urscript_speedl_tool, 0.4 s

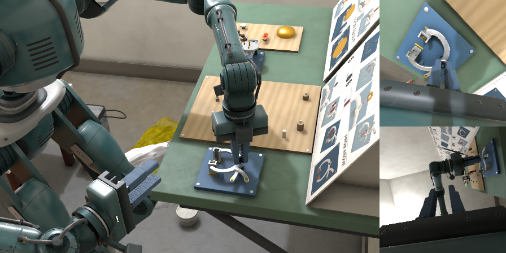R -116 648 662, 64 -1 77, 0 100 1, 25. L 50 813 867, -1 100 -1, 98 1 19, 9. Base. Camera 1641, -5 64 77, 100 8 0

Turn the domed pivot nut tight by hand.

speedl(in_tool([0.000, 0.000, 0.000, 0.00, 0.00, 0.00]), a=5) # right
rq_move(196) # right
speedl(in_tool([0.001, 0.000, 0.000, 0.00, 0.00, 2.01]), a=5) # left
rq_move(240) # left
set_base([0.000, 0.000, 0.000])
